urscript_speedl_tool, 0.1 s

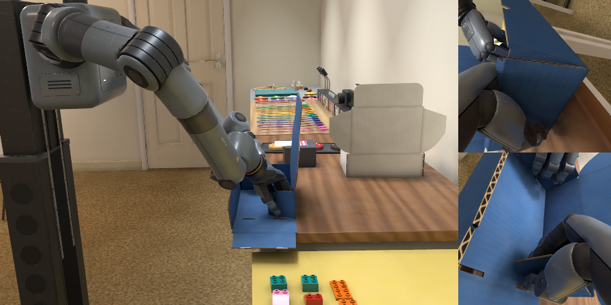R 111 447 1136, 36 92 -14, 42 -2 91, 0, tips 15 36 123, 24 50 123, 6 51 123, -13 53 119. L 106 440 1344, 60 79 -9, 5 7 100, 11, tips 18 -34 122, 25 -61 124, 6 -62 123, -15 -78 121. Base. Camera 1247, -1 25 97, 100 4 0

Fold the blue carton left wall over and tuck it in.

speedl(in_tool([0.000, 0.000, 0.000, 0.00, 0.00, 0.00]), a=5) # right
rq_move(255) # right
set_thumb([0.000, 0.000, 0.000]) # right
set_index([0.000, 0.000, 0.000]) # right
set_middle([0.000, 0.000, 0.000]) # right
set_ring([0.000, 0.000, 0.000]) # right
speedl(in_tool([-0.001, -0.003, -0.012, 0.30, -0.03, -0.23]), a=5) # left
rq_move(255) # left
set_thumb([-0.005, -0.011, 0.001]) # left
set_index([0.000, 0.000, 0.000]) # left
set_middle([0.000, 0.014, 0.002]) # left
set_ring([0.002, 0.019, -0.010]) # left
set_base([0.000, 0.000, 0.00])
